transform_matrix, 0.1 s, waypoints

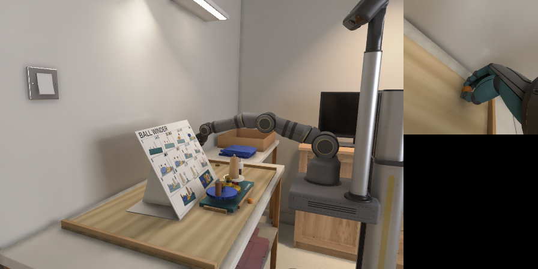R 724 -20 22, 0 0 -100, 99 -16 0, 10, tips 13 26 104, 20 49 105, 5 49 106. Base. Camera 68 1223 391, 42 -90 -15, -91 -42 1
matrix: 0.159 0.987 -0.001 0.724 0.987 -0.159 0.000 -0.020 -0.001 -0.001 -1.000 0.022; gripper: 0.010; thumb: 0.013 0.026 0.104; index: 0.020 0.049 0.105; middle: 0.005 0.049 0.106
base: 0.000 0.000 0.000

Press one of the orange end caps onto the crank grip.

matrix: 0.157 0.988 -0.002 0.724 0.988 -0.157 0.000 -0.020 0.000 -0.002 -1.000 0.021; gripper: 0.000; thumb: 0.014 0.036 0.101; index: 0.019 0.046 0.104; middle: 0.005 0.044 0.104
base: 0.000 -0.001 0.000
